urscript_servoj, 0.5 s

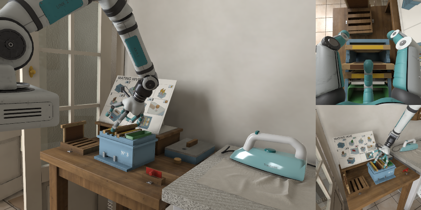R joints -12 46 98 50 49 15, 569 258 968, -12 56 -82, 73 -51 -46, 105, tips 0 -80 147, 76 -24 147, 49 66 147, 12 -16 109, -79 -27 146. Torso joints 793. Base. Camera -25 -698 1227, 63 76 -15, 77 -63 5
servoj([-0.2133, 0.7982, 1.7110, 0.8662, 0.8488, 0.2636])
rq_move(85)
set_thumb([0.000, -0.080, 0.147])
set_index([0.076, -0.024, 0.147])
set_middle([0.049, 0.066, 0.147])
set_ring([0.012, -0.016, 0.109])
set_little([-0.079, -0.027, 0.146])
set_torso([0.793])
set_base([0.000, 0.000, 0.0000])

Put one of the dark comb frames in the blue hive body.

servoj([-0.2142, 0.8376, 1.7002, 0.8864, 0.8273, 0.2345])
rq_move(109)
set_thumb([0.000, -0.081, 0.147])
set_index([0.076, -0.024, 0.146])
set_middle([0.035, 0.053, 0.150])
set_ring([0.012, -0.016, 0.110])
set_little([-0.063, -0.018, 0.150])
set_base([0.000, 0.000, -0.0001])
